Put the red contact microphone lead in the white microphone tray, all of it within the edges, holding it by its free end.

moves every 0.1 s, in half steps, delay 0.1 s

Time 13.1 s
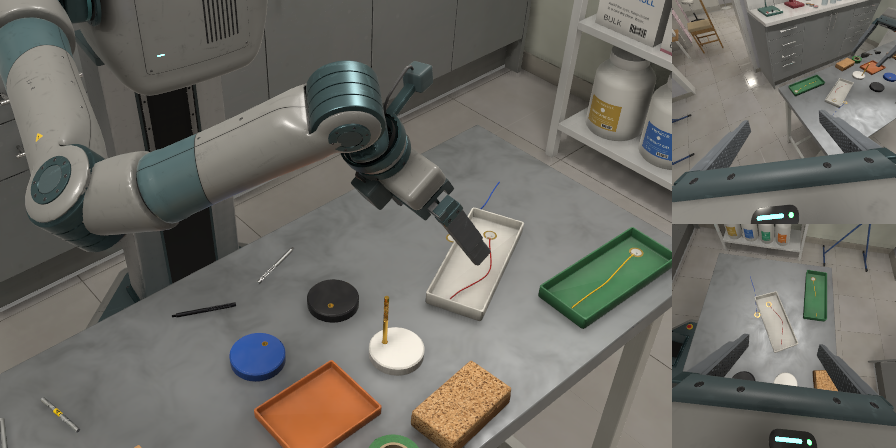C540 R530664449544584532559500419128e425646443 L603631565517562424404493473128e572657663

hold
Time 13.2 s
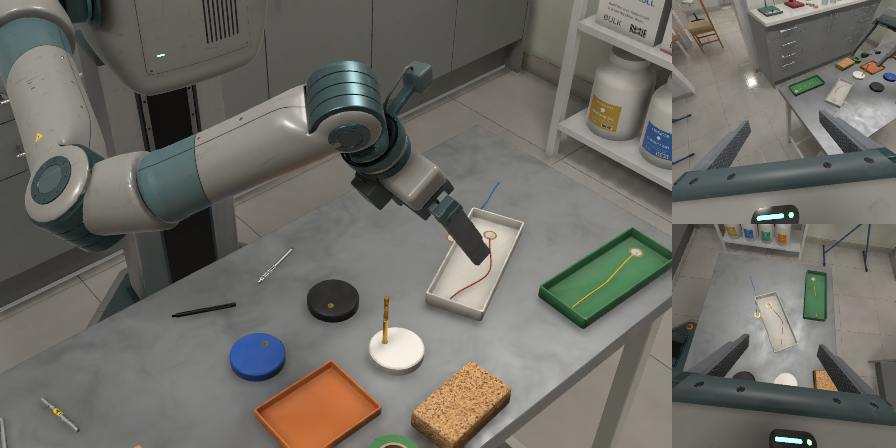C540 R530664449544584532559500419128e425646443 L603631565517562424404493473128e572657663

done
